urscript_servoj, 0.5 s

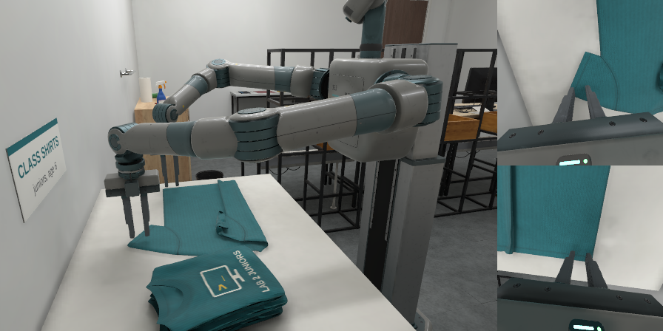R joints 98 37 -117 88 -82 69 -41, 665 -262 34, -1 0 -100, 100 -1 -1, 27. L joints 84 11 -92 54 -92 84 -47, 764 86 35, -1 -1 -100, -100 0 1, 27. Torso joints 625. Base. Camera 680 928 489, -24 -92 -32, -97 25 0
servoj([1.7134, 0.6437, -2.0433, 1.5392, -1.4375, 1.1960, -0.7210]) # right
rq_move(201) # right
servoj([1.4679, 0.1982, -1.6097, 0.9417, -1.6105, 1.4627, -0.8268]) # left
rq_move(201) # left
set_torso([0.625])
set_base([0.000, 0.000, 0.0000])

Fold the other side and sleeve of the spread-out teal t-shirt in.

servoj([1.6991, 0.6355, -2.0416, 1.5133, -1.4393, 1.1885, -0.7366]) # right
servoj([1.4588, 0.1757, -1.6130, 0.8908, -1.6190, 1.4472, -0.8534]) # left
set_base([0.000, 0.000, -0.0003])
